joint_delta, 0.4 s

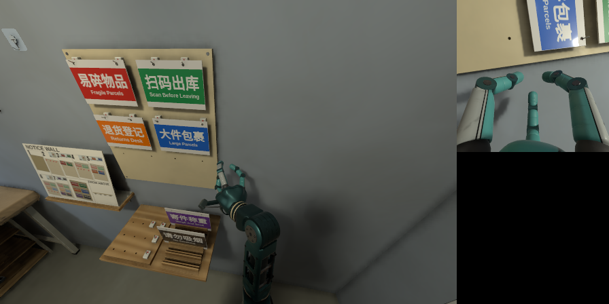R joints -80 23 137 38 -94 21, 53 515 385, -15 96 25, 58 -11 81, 38, tips 0 -27 153, 24 14 153, -24 14 153. Torso joints 594. Base. Head 86 33. Camera 36 89 734, 6 84 -54, 100 -7 0

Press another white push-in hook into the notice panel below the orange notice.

R488484514494499607500t500500500i500500500m500500500 B500500500
